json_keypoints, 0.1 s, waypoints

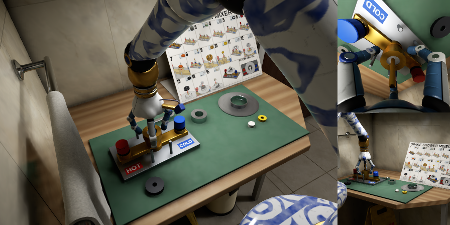R 554 127 75, 1 0 -100, -17 98 0, 68, tips 0 -42 144, 36 21 144, -36 21 144. Camera 76 300 566, 69 -34 -64, -48 -87 -6
{"arm": {"points": [553.5, 126.5, 195.1, 561.8, 83.6, 75.0, 546.5, 169.9, 75.1], "thumb": [0.0, -41.8, 144.3], "index": [36.3, 20.9, 144.4], "middle": [-36.1, 21.1, 144.5]}}

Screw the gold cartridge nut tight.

{"arm": {"points": [554.2, 127.1, 194.5, 588.0, 98.7, 74.7, 521.3, 154.7, 74.3], "thumb": [0.0, -41.5, 144.2], "index": [35.9, 20.4, 145.2], "middle": [-35.4, 20.4, 144.9]}}
